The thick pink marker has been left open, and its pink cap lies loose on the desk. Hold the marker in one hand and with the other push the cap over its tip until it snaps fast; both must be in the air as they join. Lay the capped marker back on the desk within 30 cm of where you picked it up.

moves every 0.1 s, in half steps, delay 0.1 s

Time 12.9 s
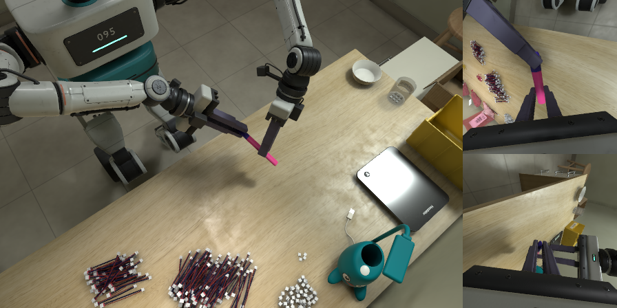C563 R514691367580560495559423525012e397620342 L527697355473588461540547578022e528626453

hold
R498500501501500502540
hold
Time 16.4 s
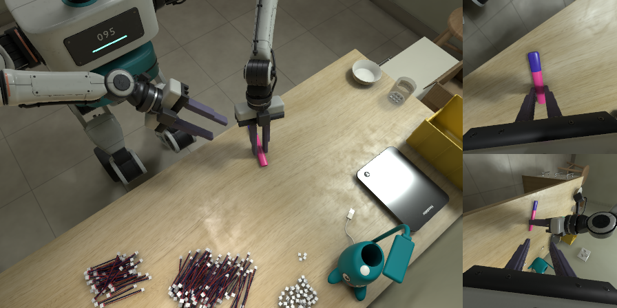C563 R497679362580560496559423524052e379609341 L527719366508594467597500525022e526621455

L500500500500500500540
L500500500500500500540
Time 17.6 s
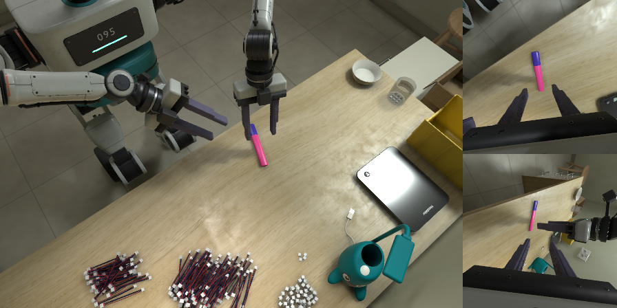C563 R497679362580560496559423524052e379609341 L526699371508594466597500525064e524615464

L497474515
hold
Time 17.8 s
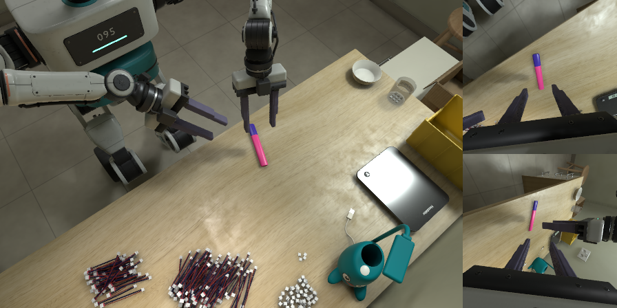C563 R497679362580560496559423524052e379609340 L525694374508594467597500525064e524613469

hold
hold
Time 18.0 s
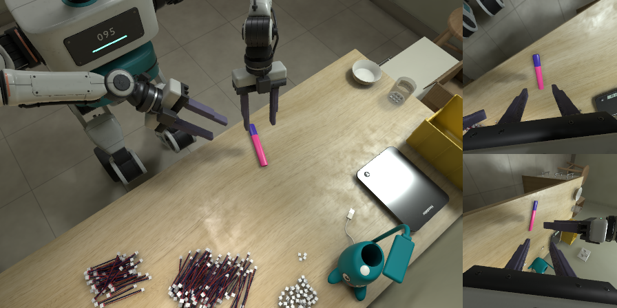C563 R497679362580560496559423524052e379609341 L525694374508594467597500525064e524613469

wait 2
L500500500
hold
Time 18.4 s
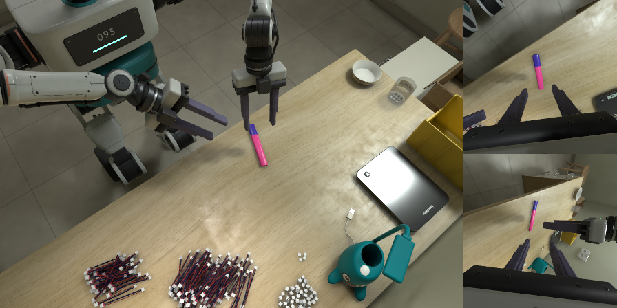C563 R497679362580560496559423524052e379609341 L525694374508594467597500525064e524613469

hold
hold
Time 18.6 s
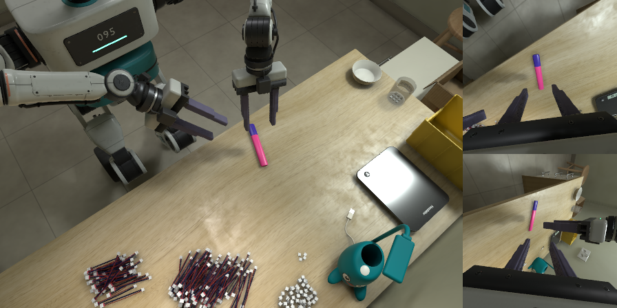C563 R497679362580560496559423524052e379609341 L525694374508594467597500525064e524613469

done
